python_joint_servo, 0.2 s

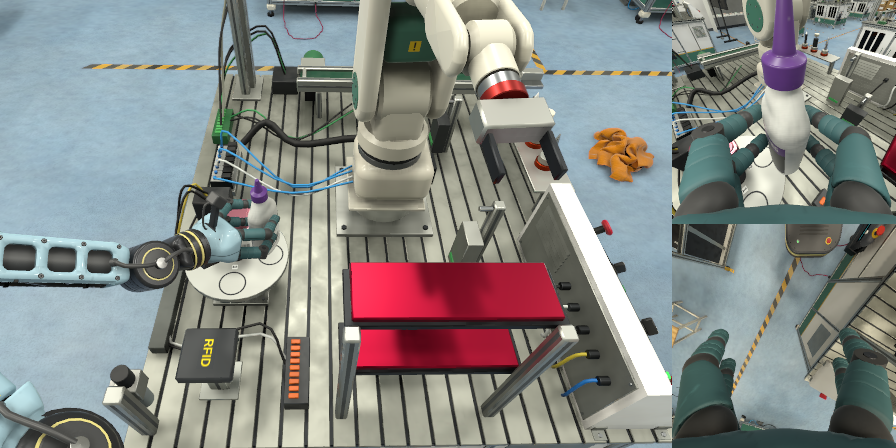R joints 109 47 -91 88 -77 102 133, 505 -235 398, 0 0 -100, 0 100 0, 112, tips 19 -66 131, 19 66 131, -19 66 131, -19 -66 131. L joints 46 132 -83 134 -31 -24 -134, 389 544 325, 87 30 -38, 33 -94 0, 35, tips 19 24 130, 19 -28 131, -19 -24 130, -19 27 131. Torso joints 873. Camera 245 68 922, 34 53 -78, 86 -50 3
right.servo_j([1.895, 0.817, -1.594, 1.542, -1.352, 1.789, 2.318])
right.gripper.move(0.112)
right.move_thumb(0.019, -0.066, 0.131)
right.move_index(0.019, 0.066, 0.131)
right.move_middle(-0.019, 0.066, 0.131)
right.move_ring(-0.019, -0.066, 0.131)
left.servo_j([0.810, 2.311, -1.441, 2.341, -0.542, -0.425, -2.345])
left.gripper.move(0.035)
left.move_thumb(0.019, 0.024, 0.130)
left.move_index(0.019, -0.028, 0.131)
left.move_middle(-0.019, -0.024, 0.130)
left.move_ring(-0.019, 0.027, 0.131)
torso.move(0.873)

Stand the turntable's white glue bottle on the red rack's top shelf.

right.servo_j([1.897, 0.817, -1.593, 1.541, -1.351, 1.790, 2.317])
left.servo_j([0.676, 2.352, -1.192, 2.396, -0.292, -0.441, -2.437])
left.gripper.move(0.020)
left.move_thumb(0.019, 0.013, 0.127)
left.move_index(0.019, -0.009, 0.125)
left.move_middle(-0.019, -0.008, 0.125)
left.move_ring(-0.019, 0.011, 0.126)
torso.move(0.872)
